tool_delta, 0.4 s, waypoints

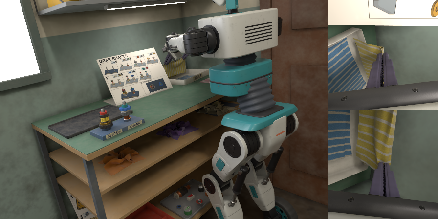R 112 282 2032, -50 62 60, -48 -78 40, 2. L -21 281 1880, -36 59 73, -48 -78 40, 3. Base. Camera 429, -4 31 95, 99 14 0

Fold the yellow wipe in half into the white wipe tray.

R499498500500500500498 L500497499500500500503 B500500500
